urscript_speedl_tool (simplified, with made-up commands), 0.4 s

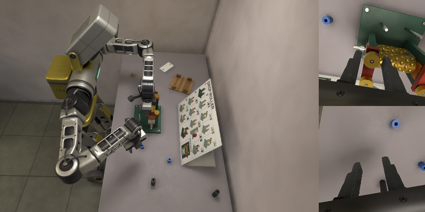R -64 1013 481, 0 100 0, 80 0 60, 36. L -8 994 693, 0 100 1, 3 -1 100, 36. Base. Camera 1166, 5 80 59, 100 -6 0

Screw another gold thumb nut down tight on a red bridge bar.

right: speedl(in_tool([0.000, 0.000, 0.000, 0.00, 0.00, 0.00]), a=5)
right: rq_move(172)
left: speedl(in_tool([-0.001, 0.002, 0.000, -0.01, 0.01, -1.98]), a=5)
left: rq_move(172)
set_base([0.000, 0.000, 0.000])
